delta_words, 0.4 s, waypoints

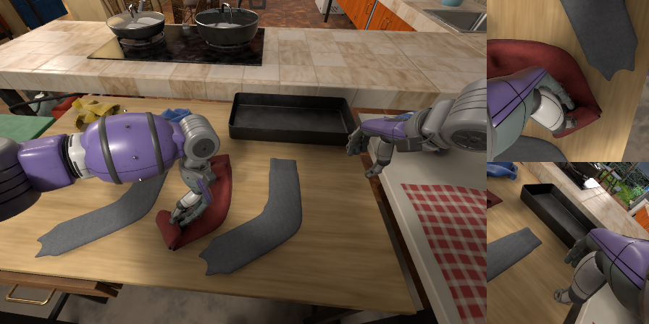R 260 352 312, 0 100 0, -19 0 98, 50, tips 15 15 124, 21 79 125, 4 80 125, -13 80 122. L -153 472 231, -64 58 -50, -46 -81 -35, 13, tips 15 -33 125, 21 -61 125, 4 -60 125, -13 -59 122. Base. Head 0 49. Camera 1304, 0 75 66, 100 0 0

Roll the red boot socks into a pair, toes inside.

R right 0 tipaway 0 close 1t500500500i500500500m500500500r500500500 L up 2 open 4t500501500i500499500m500496500r500497500 E500500
